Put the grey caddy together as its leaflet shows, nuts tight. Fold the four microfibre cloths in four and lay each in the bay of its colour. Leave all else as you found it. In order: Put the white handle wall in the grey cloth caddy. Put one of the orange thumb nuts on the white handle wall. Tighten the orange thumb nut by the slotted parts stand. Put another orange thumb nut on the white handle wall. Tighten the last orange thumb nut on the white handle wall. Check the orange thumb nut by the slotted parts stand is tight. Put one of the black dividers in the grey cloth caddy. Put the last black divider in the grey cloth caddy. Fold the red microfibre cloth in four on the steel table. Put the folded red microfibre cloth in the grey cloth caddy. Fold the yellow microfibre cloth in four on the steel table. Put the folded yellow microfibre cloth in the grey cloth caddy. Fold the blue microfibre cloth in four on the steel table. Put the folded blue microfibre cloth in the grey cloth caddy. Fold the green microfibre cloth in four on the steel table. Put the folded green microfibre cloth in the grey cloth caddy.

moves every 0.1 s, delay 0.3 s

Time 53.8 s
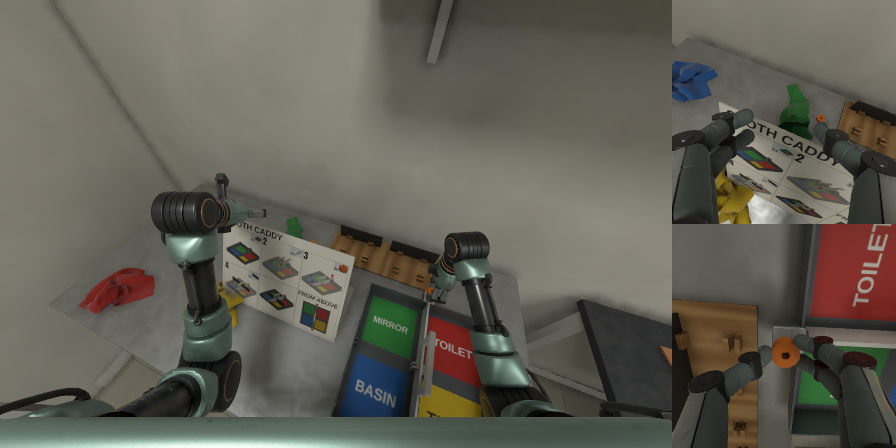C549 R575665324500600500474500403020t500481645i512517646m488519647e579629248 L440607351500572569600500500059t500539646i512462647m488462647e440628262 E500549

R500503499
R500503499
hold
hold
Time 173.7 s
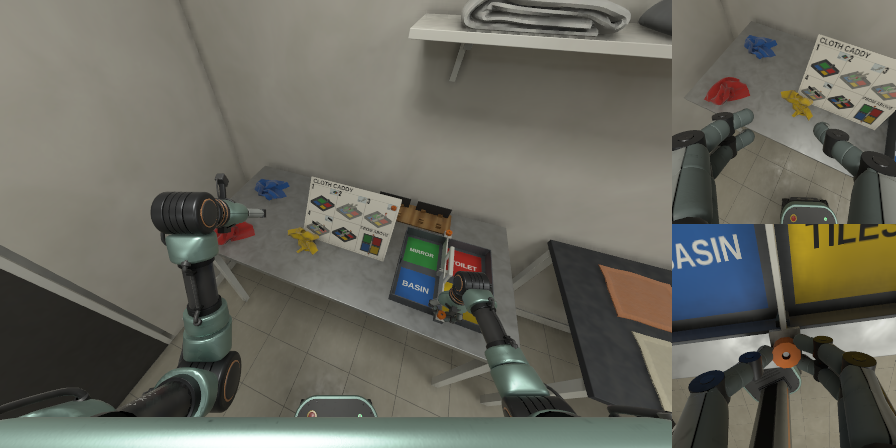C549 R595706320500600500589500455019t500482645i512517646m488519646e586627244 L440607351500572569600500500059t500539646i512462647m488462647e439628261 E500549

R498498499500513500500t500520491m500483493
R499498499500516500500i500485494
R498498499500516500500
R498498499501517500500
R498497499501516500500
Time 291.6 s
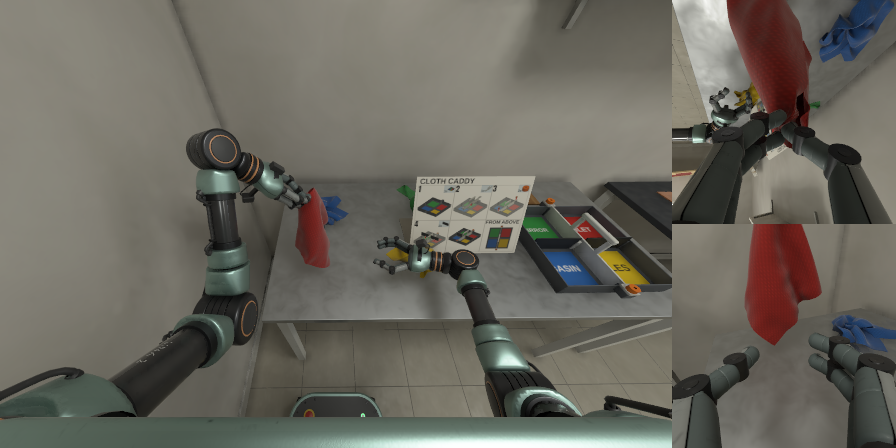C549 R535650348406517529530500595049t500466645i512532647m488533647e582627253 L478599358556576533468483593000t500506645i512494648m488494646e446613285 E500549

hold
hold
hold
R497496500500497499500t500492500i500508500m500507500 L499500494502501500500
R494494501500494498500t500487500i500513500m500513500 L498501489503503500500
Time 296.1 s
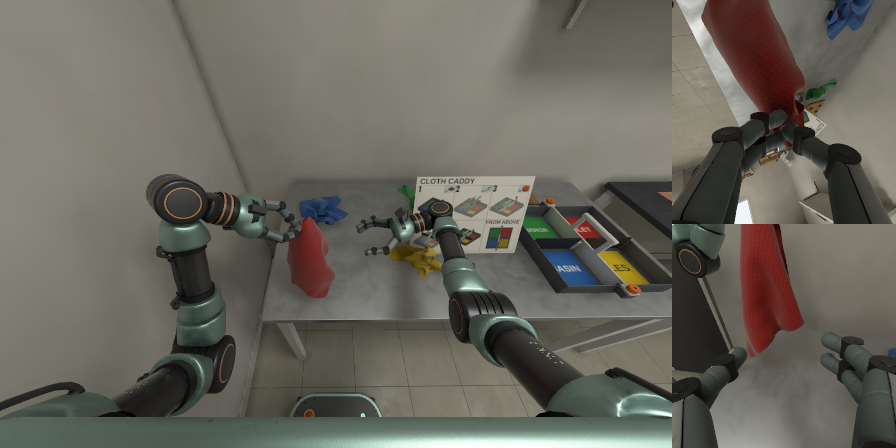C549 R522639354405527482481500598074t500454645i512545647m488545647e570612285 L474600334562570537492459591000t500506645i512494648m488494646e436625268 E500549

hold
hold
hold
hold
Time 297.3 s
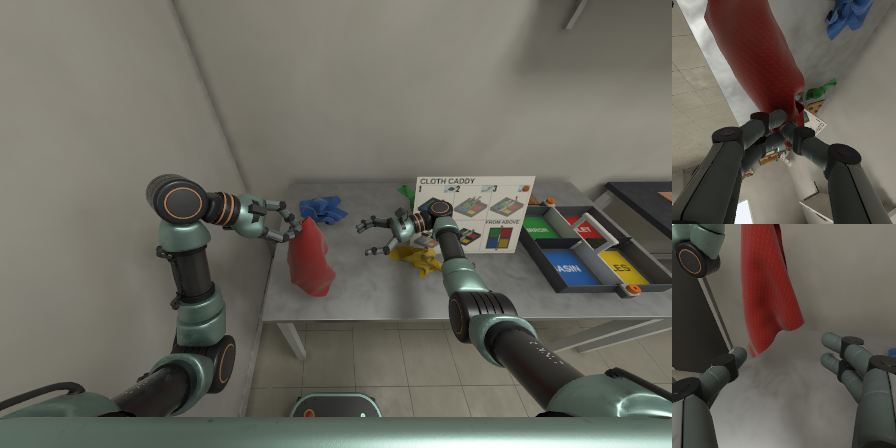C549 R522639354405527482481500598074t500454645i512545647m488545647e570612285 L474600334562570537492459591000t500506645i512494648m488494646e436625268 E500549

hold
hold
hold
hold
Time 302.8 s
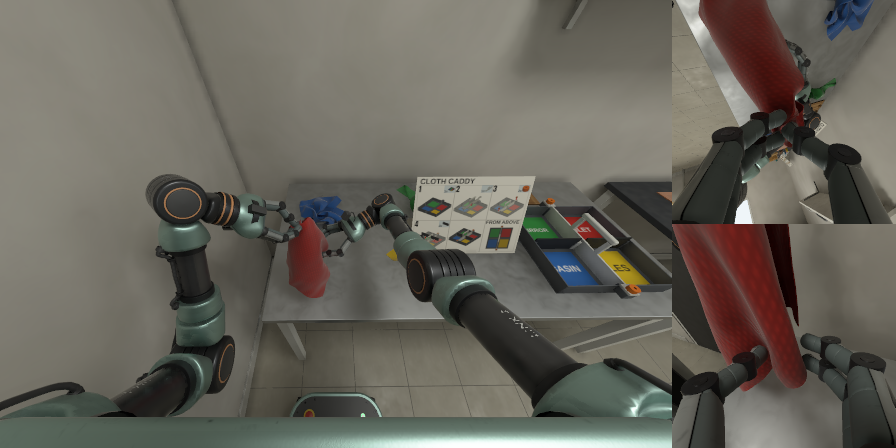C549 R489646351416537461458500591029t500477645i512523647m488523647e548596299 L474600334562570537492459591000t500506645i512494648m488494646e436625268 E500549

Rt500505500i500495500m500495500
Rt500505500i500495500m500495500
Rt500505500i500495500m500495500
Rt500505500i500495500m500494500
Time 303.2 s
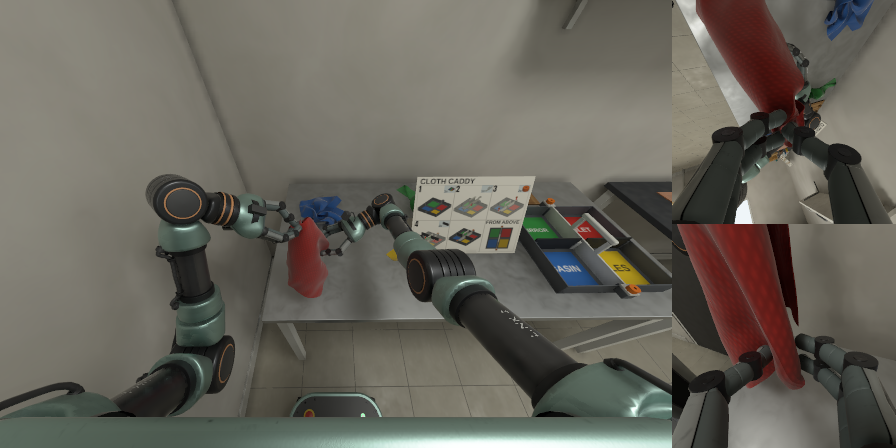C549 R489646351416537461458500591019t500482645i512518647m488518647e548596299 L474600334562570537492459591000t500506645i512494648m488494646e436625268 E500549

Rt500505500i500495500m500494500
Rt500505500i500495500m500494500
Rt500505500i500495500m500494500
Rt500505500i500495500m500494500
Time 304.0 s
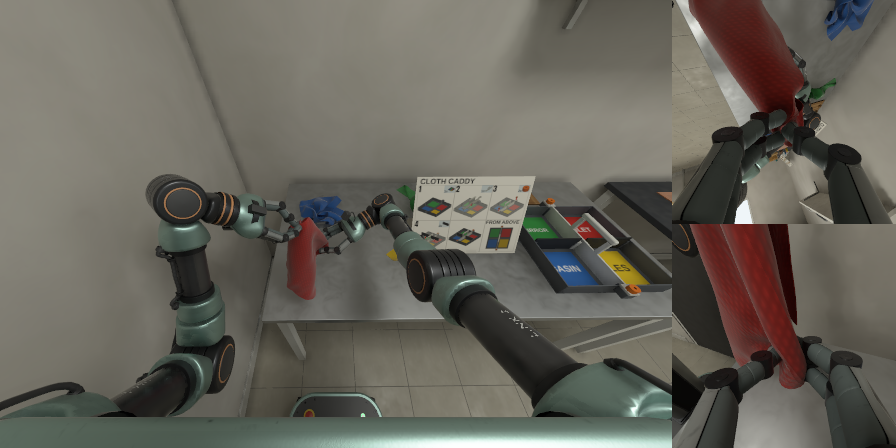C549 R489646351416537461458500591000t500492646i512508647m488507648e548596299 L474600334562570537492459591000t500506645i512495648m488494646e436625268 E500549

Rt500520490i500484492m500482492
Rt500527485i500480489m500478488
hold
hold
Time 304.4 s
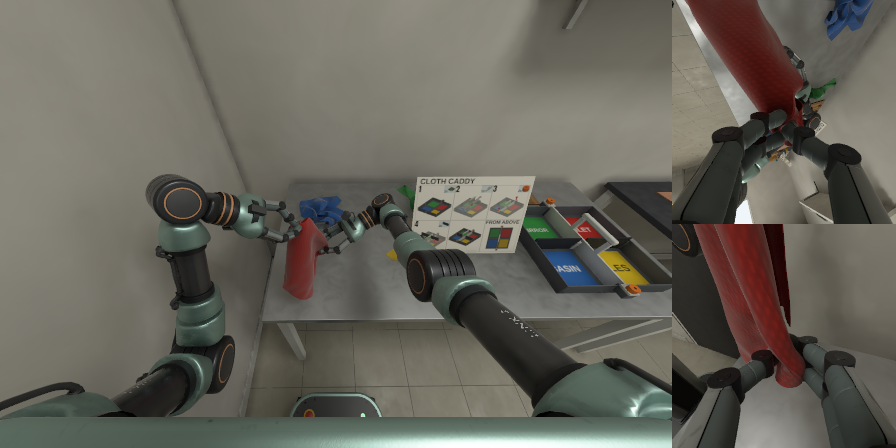C549 R489646351416537461458500591000t500492647i512505648m488506649e548596299 L474600334562570537492459591000t500506645i512495648m488494646e436625268 E500549

Rm500479489
hold
R501497496
R502497496
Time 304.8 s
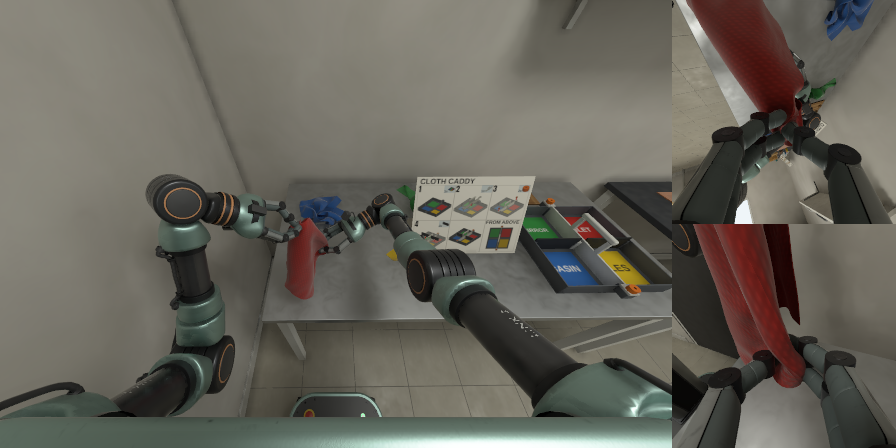C549 R489646351416537461458500591000t500493647i512505648m488505648e548596299 L474600334562570537492459591000t500506645i512495648m488494646e436625268 E500549

hold
hold
hold
hold
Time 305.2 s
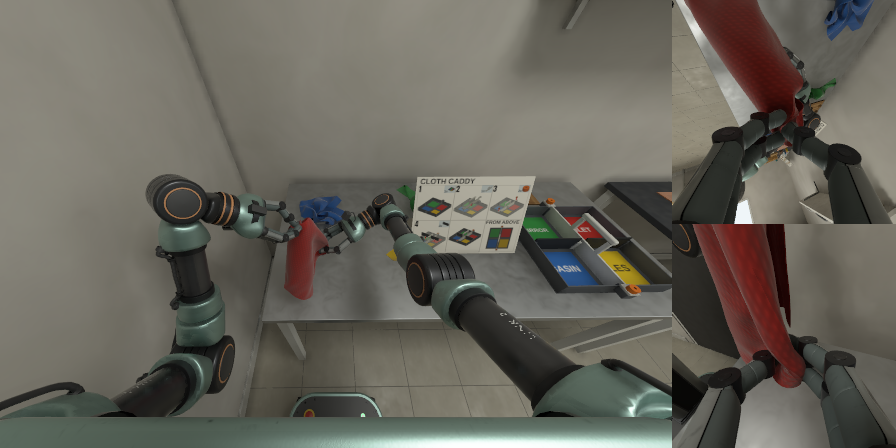C549 R489646350416537461458500591000t500493647i512505648m488505648e548598298 L474600334562570537492459591000t500506645i512495648m488494646e436625268 E500549

R506496500501502498500 L499501503499500499500
R512493503502504495500 L498503508497500498500
R518491504502506493500 L498504512496501497500
R521489505502507492500 L498504514495501497500
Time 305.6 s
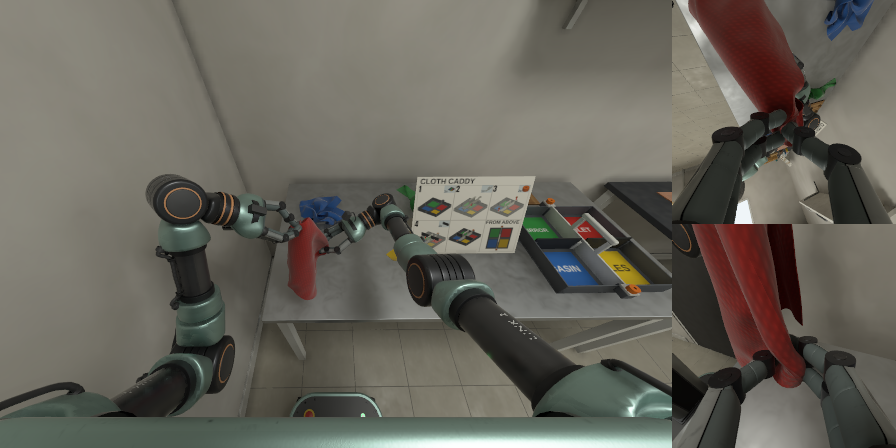C549 R489646350416537461458500591000t500493647i512505648m488505648e549598298 L474600334562570537492459591000t500506645i512495648m488494646e436625268 E500549

R522489506503508491500 L497505515494500496500
R522489506503508492500 L497505515495500496500
R522489506503508492500 L497505515495500496500
R521489506502507492500 L497505515495500497500
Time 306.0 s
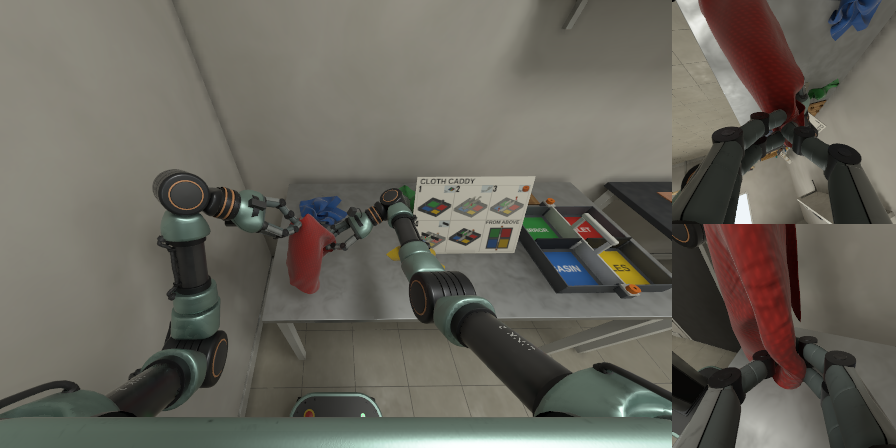C549 R496643353417546469466501594000t500493647i512505648m488505648e551606292 L474602338564569532492465593000t500506645i512495648m488494646e432623270 E500549

R520488507503507491500 L498506515495500498500
R519486506503507492500 L499508514495499499500
R517483505504507492500 L500510514496499500500
R515481503505507492500 L501511514496499501500
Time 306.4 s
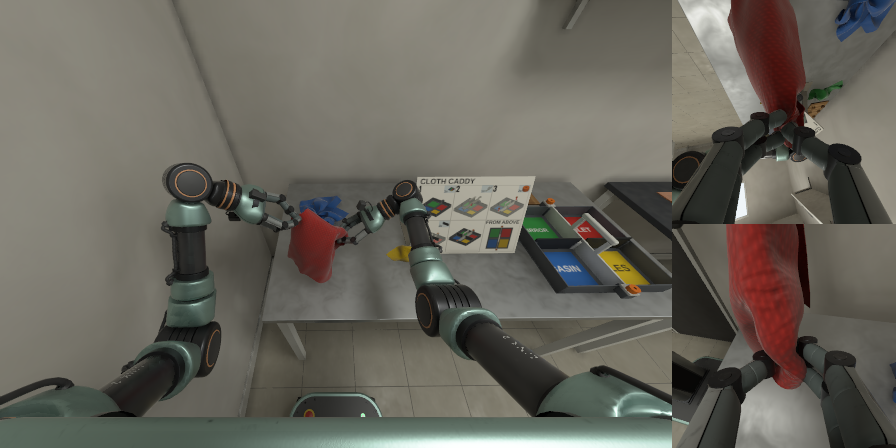C549 R506639357421558481478501597000t500493647i512505648m488505648e555611288 L472604346568568526490474596000t500506645i512495648m488494646e428620275 E500549

R512479503506507492500 L502512514496499502500
R512480503505507492500 L502512513496498502500
R512480503505507492500 L501513513497498502500
R512480503505507492500 L501512514497499502500
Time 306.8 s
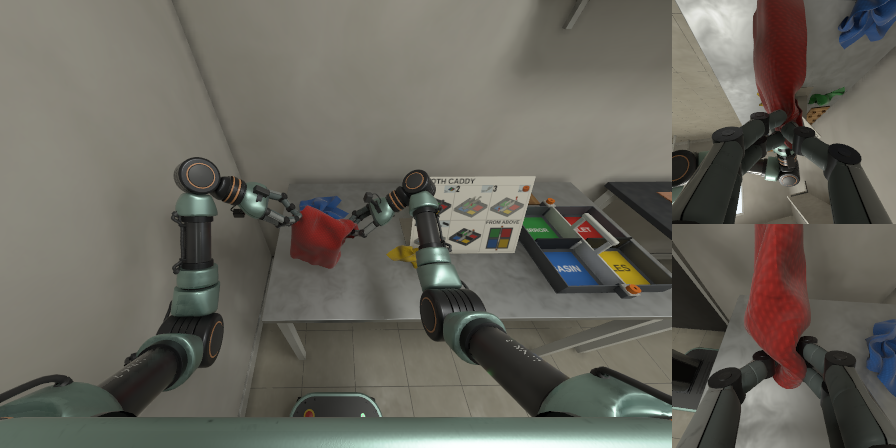C549 R512632359427568493488496599000t500493647i512505648m488505648e556613286 L472609352568570522489480597000t500506645i512495648m488494645e431618278 E500549

R512479503506507492500 L502511514496499502500
R512480503505507492500 L501511513496499502500
R510483502504506493500 L501509511497498502500
R508487501503505495500 L501508508498499502500
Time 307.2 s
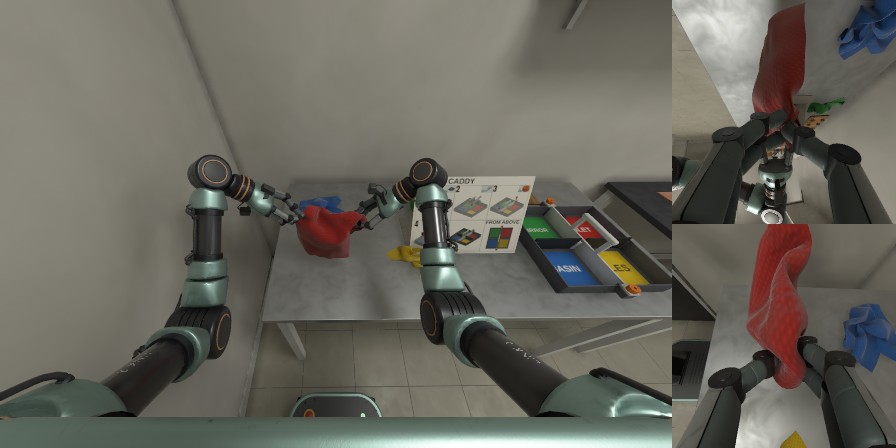C549 R517625361435576506497490599000t500493647i512505648m488505648e556613285 L473615358566573519488485598000t500506645i512495648m488494645e434616281 E500549

R504493500
R502496499501501499500 L500500500
hold
hold
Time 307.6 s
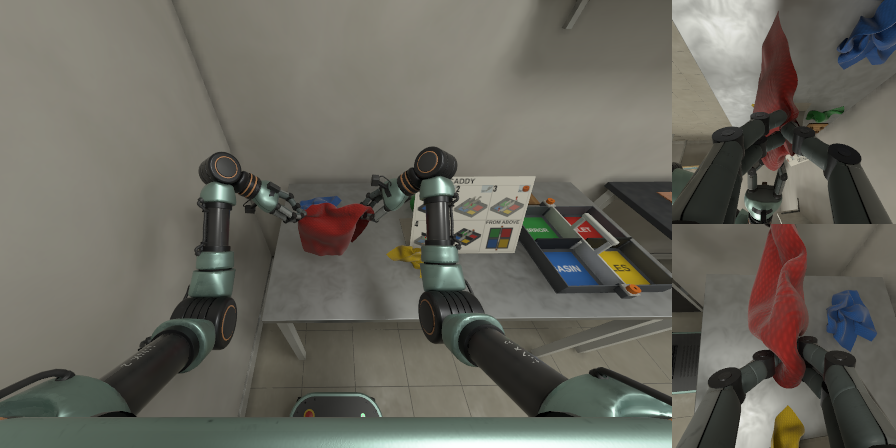C549 R521619363443580515504484599000t500493647i512505648m488505648e555613286 L473619362564575517487489599000t500506645i512495648m488494645e436614284 E500549

R500500499
hold
hold
L501499499
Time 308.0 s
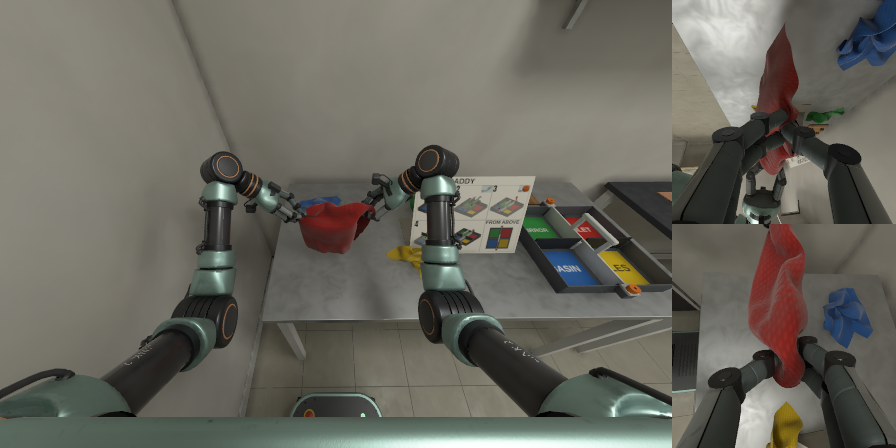C549 R522618363443581516504484599000t500493647i512505648m488505648e555613286 L473619363564575517487489599000t500506645i512495648m488494645e436614284 E500549

hold
hold
hold
L500499499
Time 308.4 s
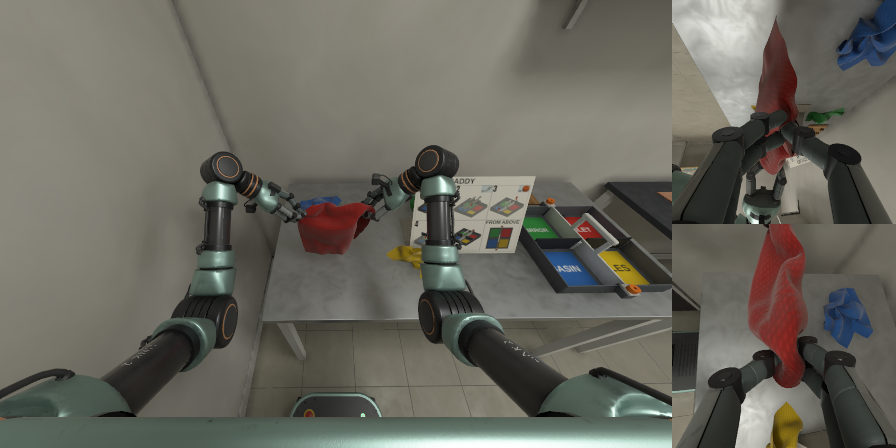C549 R522619363443581516504484599000t500493647i512505648m488505648e555613286 L473619363564575517487489599000t500506645i512495648m488494645e436614283 E500549

hold
hold
hold
hold
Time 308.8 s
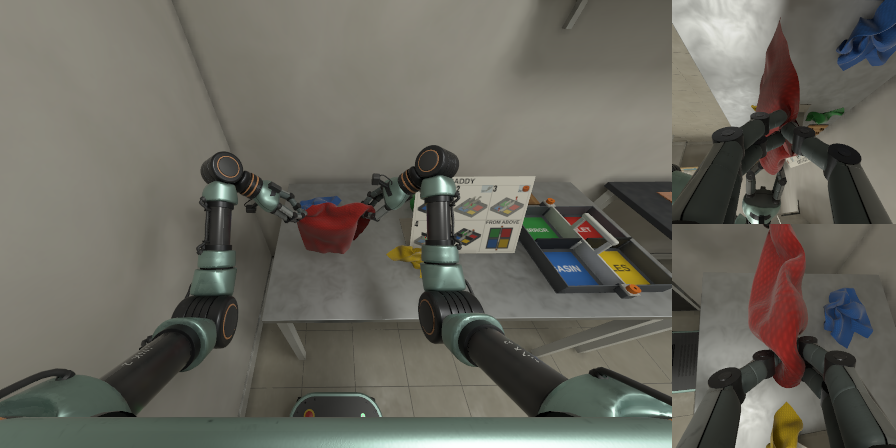C549 R522619363443581516504484599000t500493647i512505648m488505648e555613286 L473619363564575517487489599000t500506645i512495648m488494645e436614284 E500549

hold
hold
hold
hold
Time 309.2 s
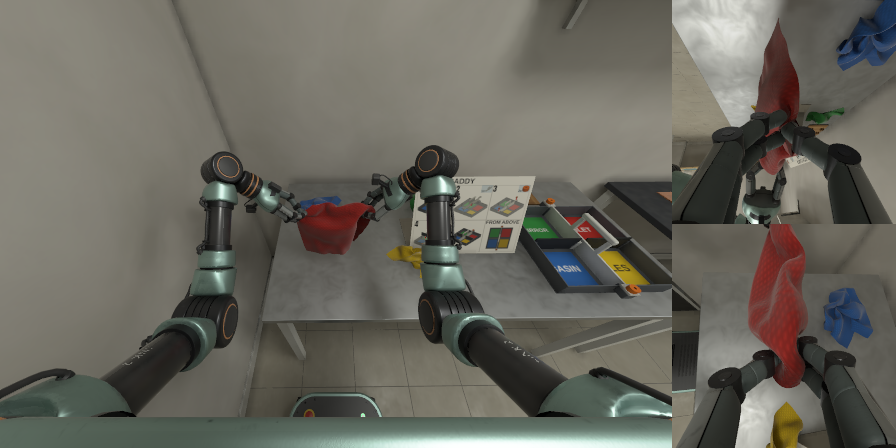C549 R522619363443581516504484599000t500493647i512505648m488505648e555613286 L473619363564575517487489599000t500506645i512495648m488494645e436614284 E500549

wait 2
R500499498
R500499496 L500499496 B502500500
R500499493 L501499493 B505500500
R501499490 L501499491 B509500501
R501499488 L502499489 B512500501
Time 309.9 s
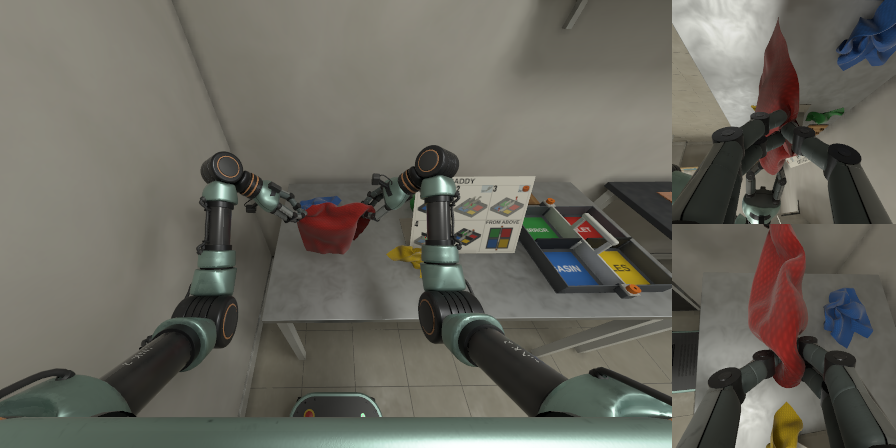C549 R522619363443581516504484599000t500493647i512505648m488505648e555613286 L473619363564575517487489599000t500506645i512495648m488494645e436614284 E500549

R502500487 L502499487 B514500502
R502500485 L502499485 B515500501
R502499485 L501499485 B514500501
R501498485 L501499485 B513500501
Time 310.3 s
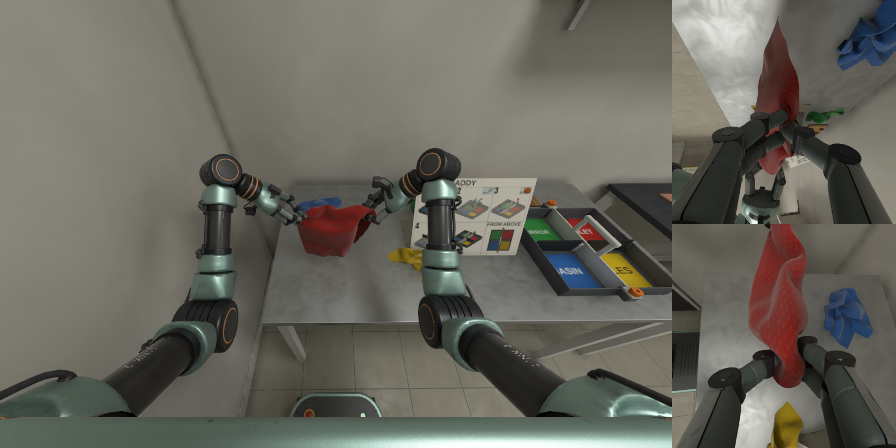C549 R522618359443581516504484599000t500493647i512505648m488505648e555615284 L474619359564575517487489598000t500506645i512495648m488494645e436617282 E500549

R501498487 L501499487500501500500 B511500502
R501499490 L501499491 B508500501
R500499494 L501499495 B505500500
hold
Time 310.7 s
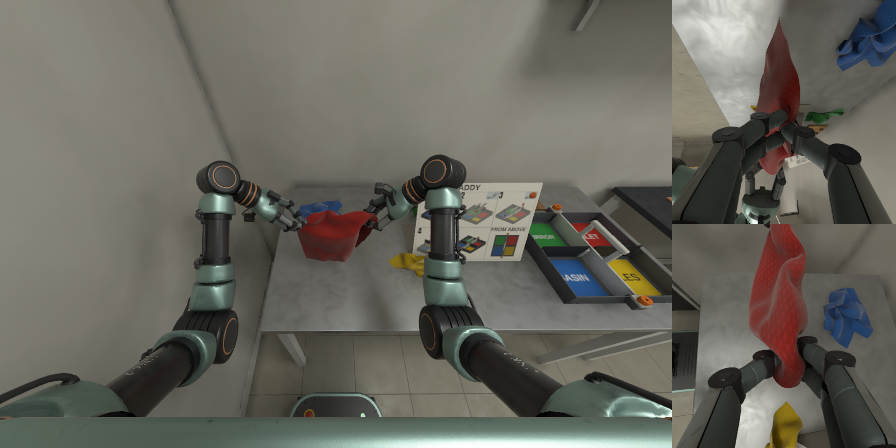C549 R522619353443581516504484599000t500493647i512505648m488505648e556618279 L474619353564575517487489599000t500506645i512495648m488494645e436619277 E500549

L500499498
hold
hold
L500499499
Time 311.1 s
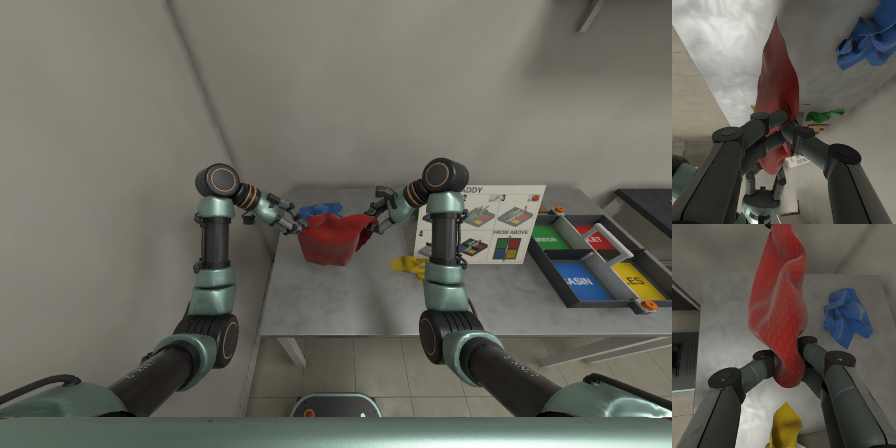C549 R523619352443581516504484599000t500493647i512505648m488505648e556619278 L474619352564575516487489599000t500506645i512495648m488494645e437620276 E500549

hold
hold
hold
hold
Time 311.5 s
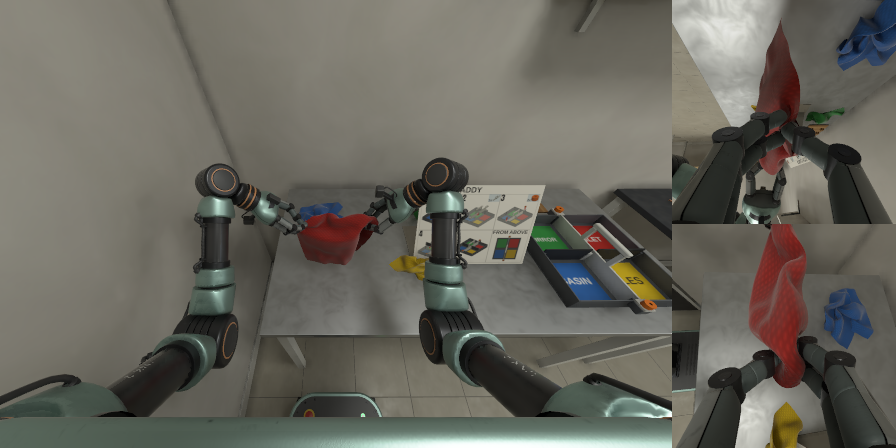C549 R522619352443581516504484599000t500493647i512505648m488505648e556618279 L474619352564575516487489599000t500506645i512495648m488494645e437620277 E500549

hold
hold
R501501487500500502500 L499501486500500499500
R502502474500500504500 L499502473500500498500
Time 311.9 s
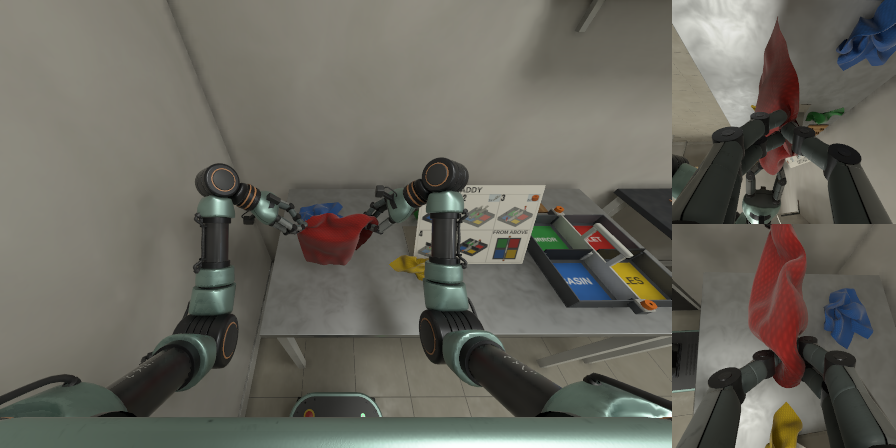C549 R522619352443581516504484599000t500493647i512505648m488505648e556618279 L474619352564575516487489599000t500506645i512495648m488494645e437620277 E500549

R503503465500500505500 L499502465500500498500
R503502464501499505500 L499501465500500497500
R503503467500499505500 L499502467500501497500
R503503469500499505500 L499503468500501497500
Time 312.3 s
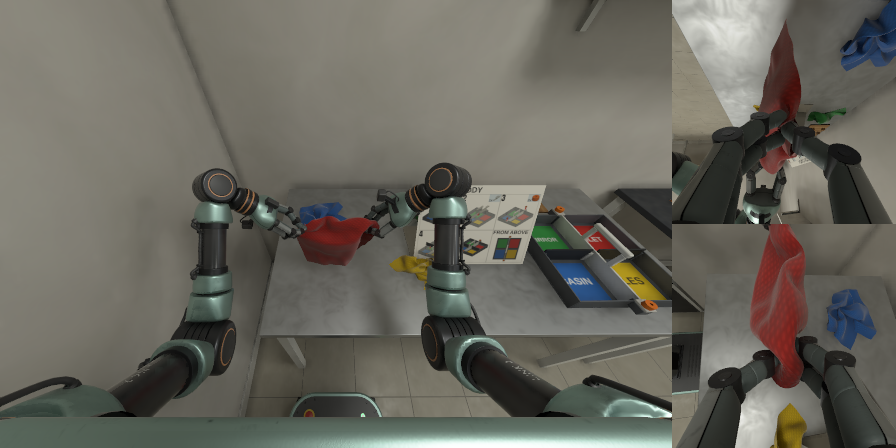C549 R523619345440579516505484599000t500493647i512505648m488505648e558623271 L474620345565574516487489599000t500506645i512495648m488494645e435623269 E500549

R503503469500500505500 L499503469
R503503468500500505500 L498503467499500498500
R503503467500499505500 L499502466500500497500
R502504468500499505500 L499504468
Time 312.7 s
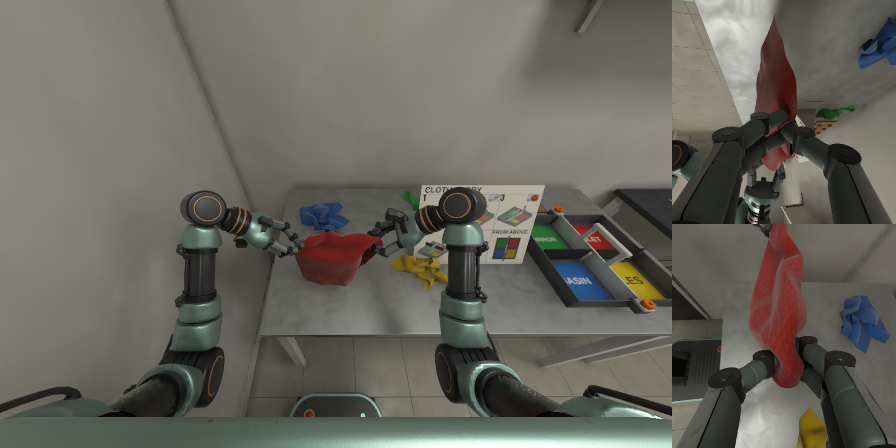C549 R524621333435574516505483598000t500493647i512505648m488505648e565628260 L474621332568572516487490599000t500506645i512495648m488494645e429628259 E500549

R501511478500500501500 L500511478500500500500
R500520488499500497500 L500520488499500504500
R500524495499500495500 L500525495499500506500
R500525498499500494500 L500525498499500506500
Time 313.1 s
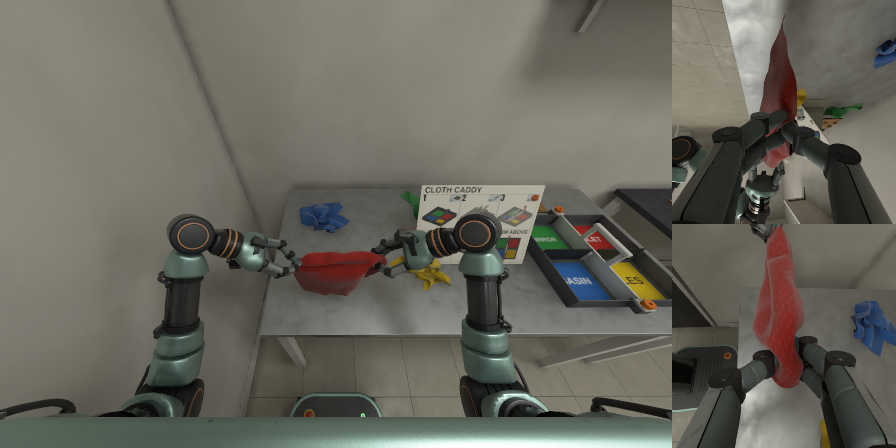C549 R525622320430570516506484598000t500493647i512505648m488505648e573631248 L473622320569570517486490599000t500506645i512495648m488494645e424630247 E500549

R500523505499500495500 L501522505498498505500
R499520514499500497500 L500520514496496504500
R500518520499500498500 L500519520495496504500
R500519522498500497500 L500520522494496504500
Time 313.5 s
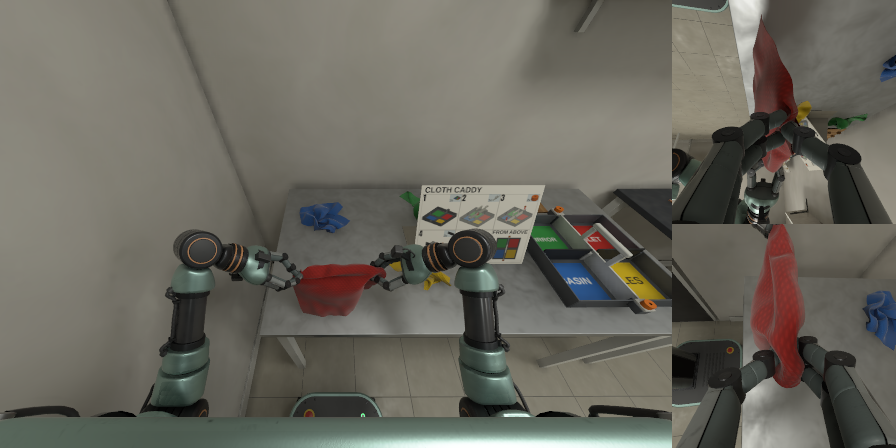C549 R525633318436575515505484599000t500493647i512505648m488505648e566632243 L473633318564575516487490599000t500506645i512495648m488494645e432632242 E500549

R500519522498499497500 L501519522494495504500
R500518521498499498500 L500519521495495503500
R500518521499500498500 L500519521495495503500
R500518520499500498500 L500519520495495504500
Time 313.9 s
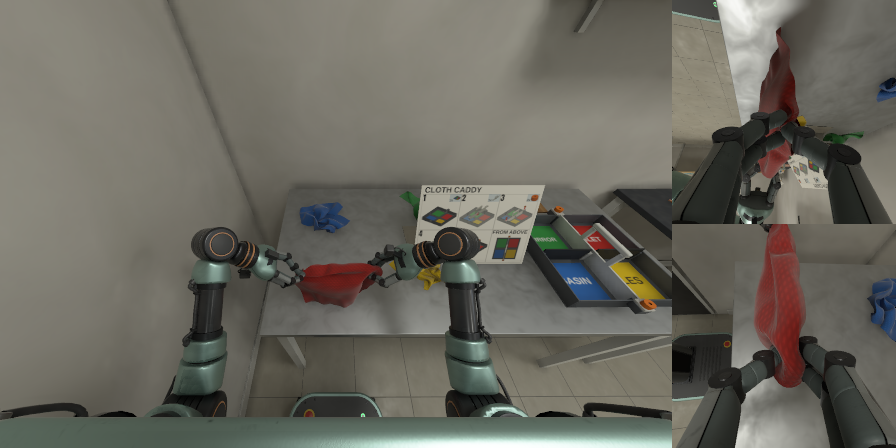C549 R525641327438577513504487599000t500493647i512505648m488505648e562631249 L473641326559579514482497598000t500506645i512495648m488494645e438631249 E500549

R500519521499500497500 L501520521495495504500
R500519521498500497500 L500520521495495504500
R500518521 L500519521495495504500
R499517521499500498500 L500518521495495503500
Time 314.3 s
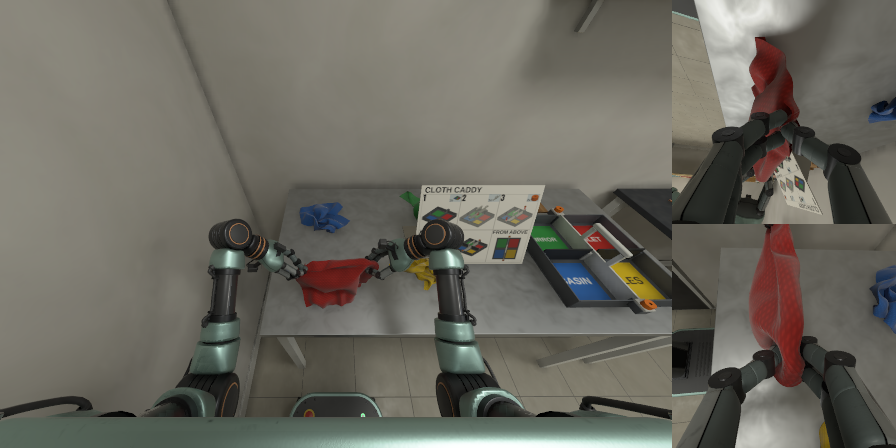C549 R525649336440579510503489599000t500493647i512505648m488505648e560630256 L473650335555583511475504597000t500506645i512495648m488494645e442630256 E500549

R500516522 L500517522496495503500
R500515523 L500515522497494504500
R501514523500500500500 L500514523498494504500
R501514523 L501514523498494504500
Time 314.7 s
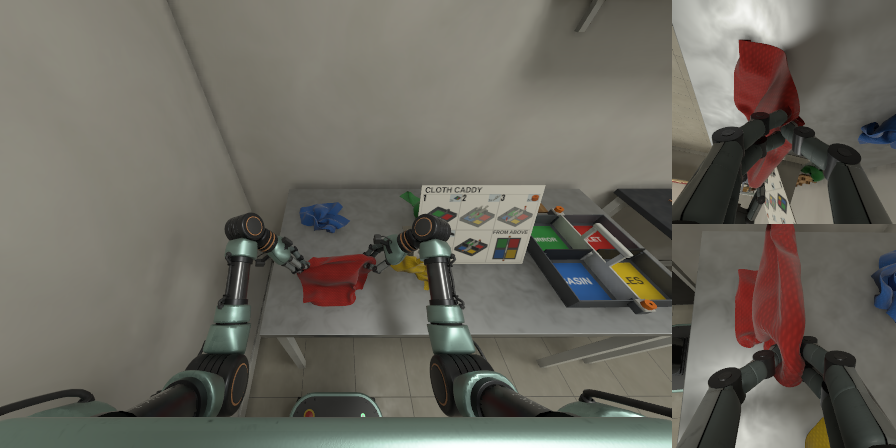C549 R525657345442581508502492600000t500493647i512505648m488505648e558627263 L473658344550586508468510594000t500506645i512495648m488494645e444627263 E500549

R500514523 L501515523498494504500
R500514523 L500515523498494504500
R500514523 L499514523498494504500
R500514523 L500514523498494504500
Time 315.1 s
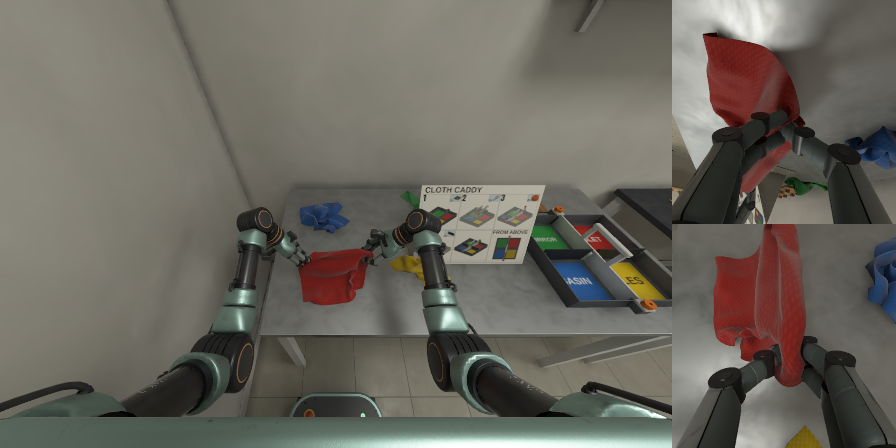C549 R525663355442581507502492600000t500493647i512505648m488505648e559623272 L473665354545589508460512591000t500505645i512495648m488494645e446623271 E500549

R500514523 L500515523498494504500
R500513523 L500515523498494503500
R500513523 L500514523498494503500
R500513522 L500513522498494504500
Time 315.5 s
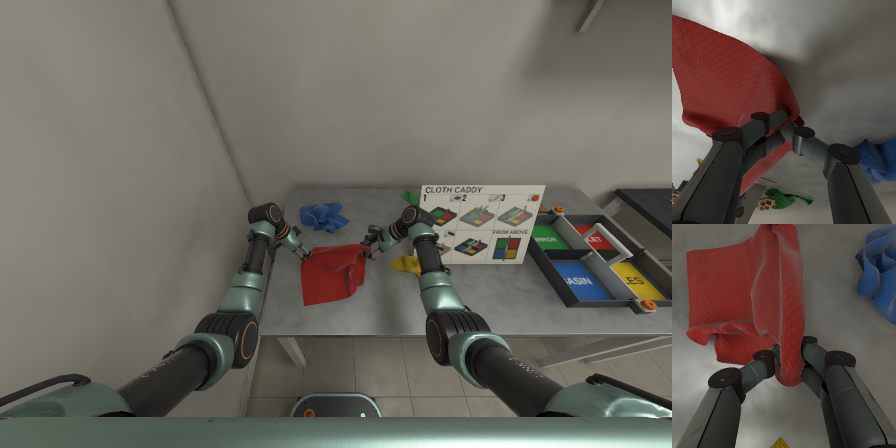C549 R525669363442581507502492600000t500493647i512505648m488505648e559618279 L473670363540591508453513587000t500505645i512495648m488494645e447618278 E500549

R500508513 L500507513
R500502504 L500502504
L500499498
hold
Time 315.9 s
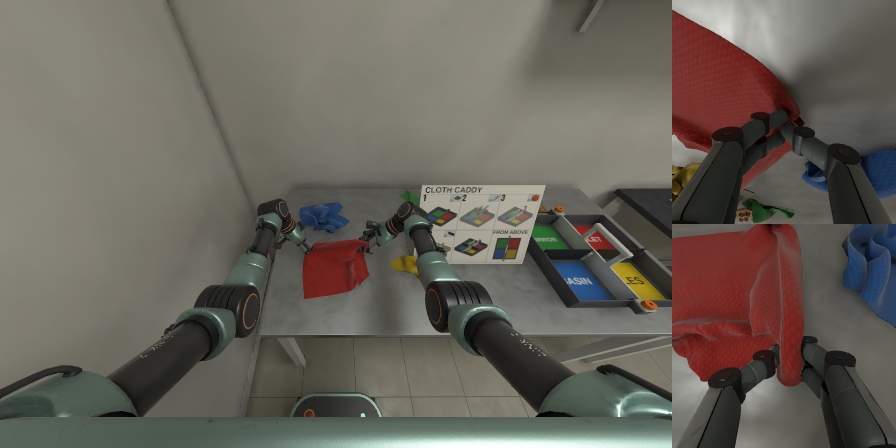C549 R525676374442581507502492600000t500493647i512505648m488505648e559605293 L473678373535594508445513583000t500505645i512495648m488494645e447607291 E500549

hold
hold
hold
hold
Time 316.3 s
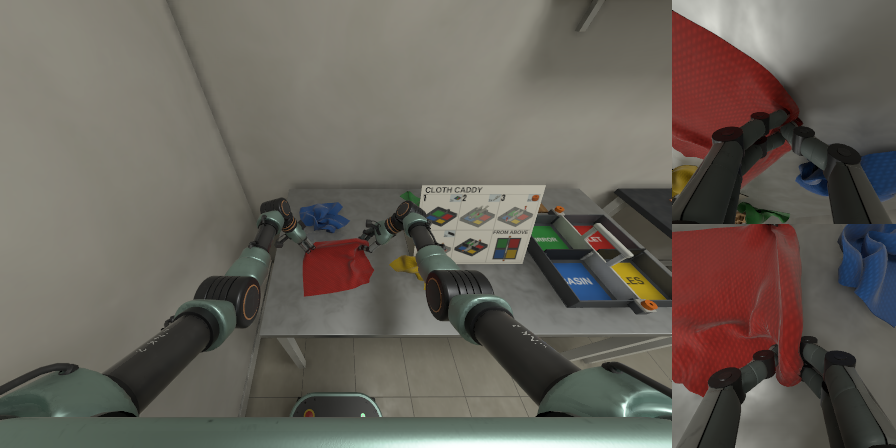C549 R525676375442581508502492600000t500493647i512505648m488505648e559605293 L473678374534594509445513582000t500505645i512495648m488494645e448607291 E500549

R499498499
hold
R500498499
hold
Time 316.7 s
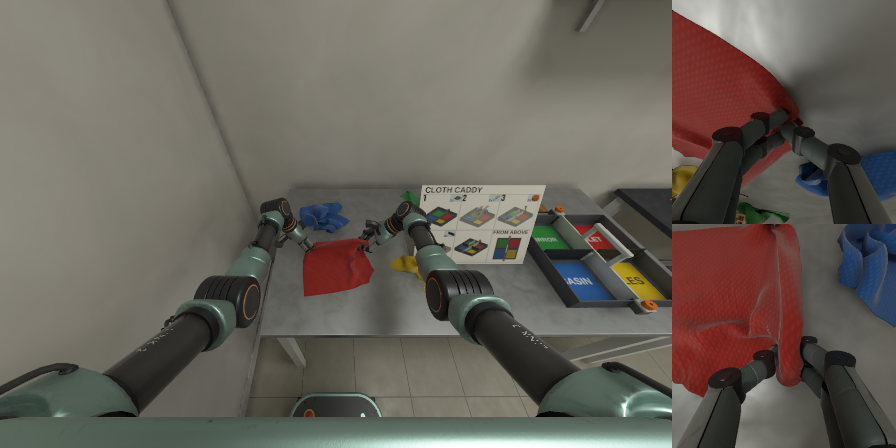C549 R525676374442581508502492600000t500493647i512505648m488505648e559605293 L473678374534594508445513582000t500505645i512495648m488494645e447607291 E500549

hold
hold
R499495498504501499500
R499491496507502499500
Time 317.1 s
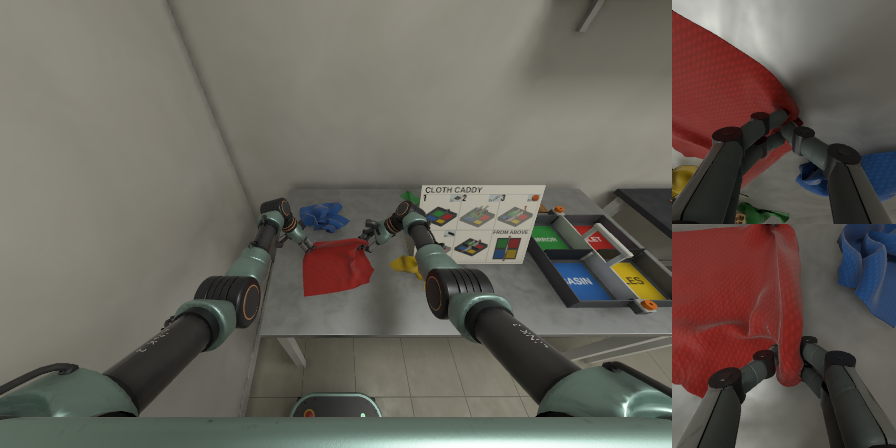C549 R524676375442581508502492600000t500493647i512505648m488505648e559604294 L473678374534594508445513582000t500505645i512495648m488494645e448607291 E500549

R498488494510504499500
R499486495512504498500
R498486496513504498500
R498486496514504498500
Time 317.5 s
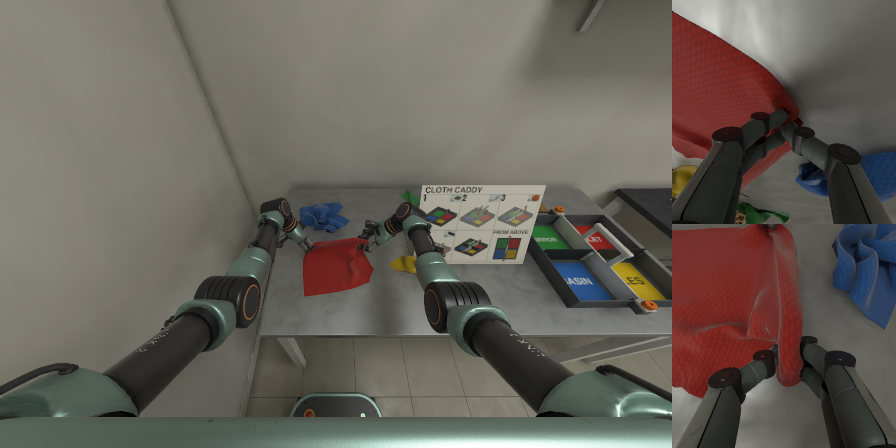C549 R524673374444581516505484599000t500493647i512505648m488505648e558612286 L473678374534594508445513582000t500505645i512495648m488494645e448607291 E500549

R498487496514504499500
R498490495513504498500
R499498493513505498500
R500508489513505497500
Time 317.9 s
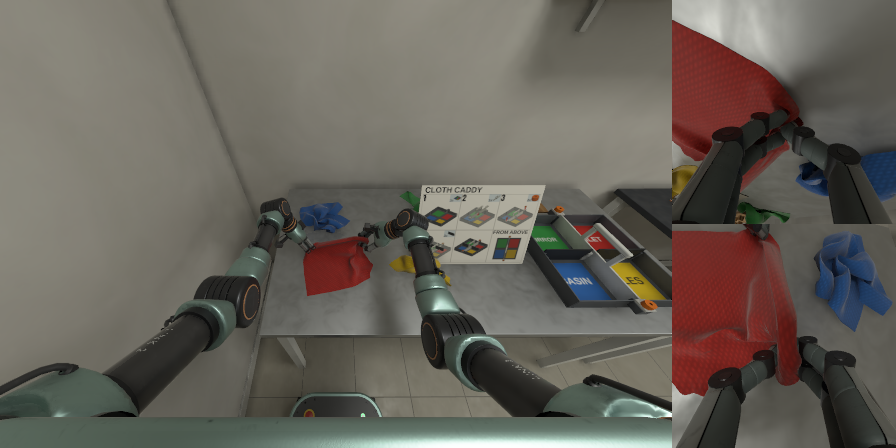C549 R524668373448578535510465593000t500493647i512505648m488505648e556622273 L473678374534594508445513582000t500505645i512495648m488494645e448607291 E500549

R500514487513504497500
R500514488513504496500
R500514488513505496500
R500513489512505496500
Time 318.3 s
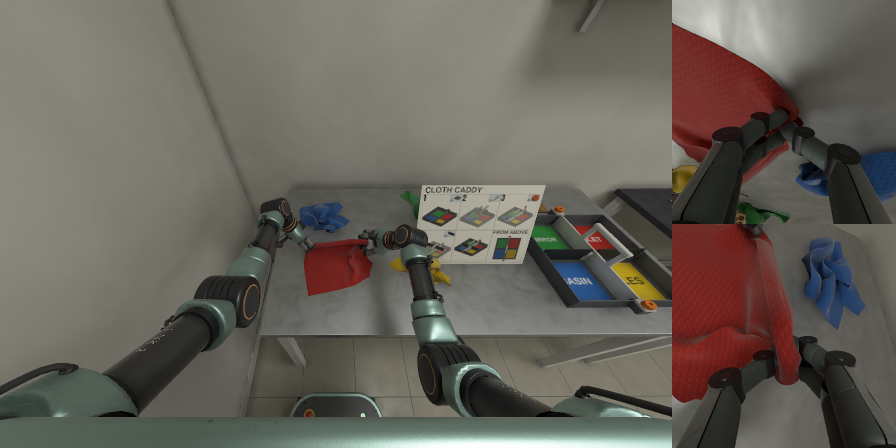C549 R524670371453572551513449585000t500493647i512505648m488505648e553628261 L473678374534594508445513582000t500505645i512495648m488494645e448607291 E500549

R499512490510504497500
R500509492508503498500
R500504495505501499500
hold
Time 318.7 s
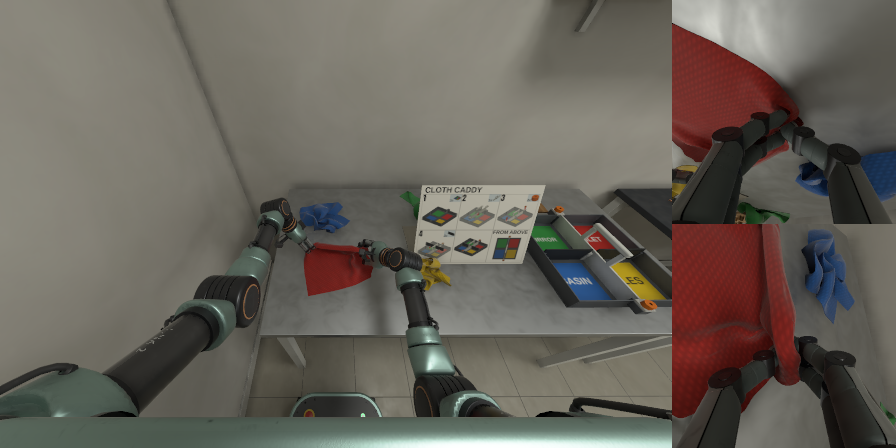C549 R524676367461565565515435574000t500493647i512505648m488505648e549631249 L473678374534594508445513582000t500505645i512495648m488494645e448607291 E500549

R500499499
hold
hold
Rt500520488i500485491m500484491
Rt500503495i500500496m500500496
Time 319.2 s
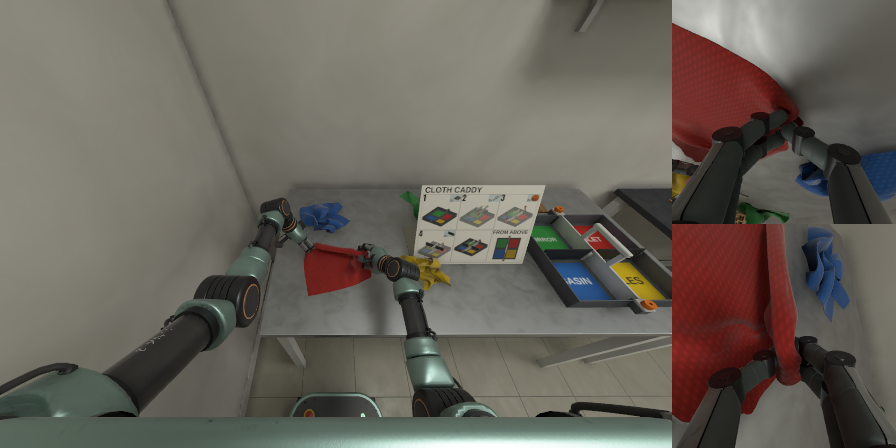C549 R524677366462562568515431571000t500493647i512505648m488505648e548631247 L473678374534594508445513582000t500505645i512495648m488494645e448607291 E500549

Rt500485499i500516499m500516499
Rt500480500i500520500m500521500
Rt500479501i500521501m500522501
Rt500489500i500511500m500511500
Rt500497500i500504500
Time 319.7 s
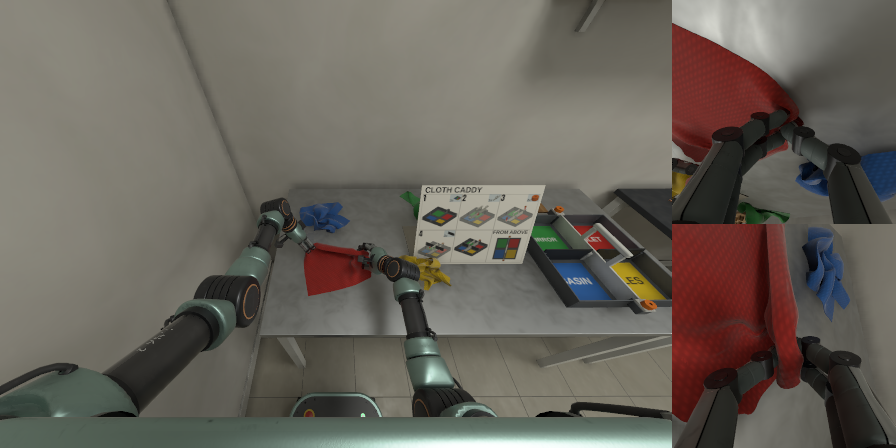C549 R524677366462562568515432571007t500487645i512512646m488511646e548631247 L473678374534594508445513582000t500505645i512495648m488494645e448607291 E500549

hold
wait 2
R507490493t500496500i500503500m500504500
R514481487
R519474484499499498500i500503500m500503500
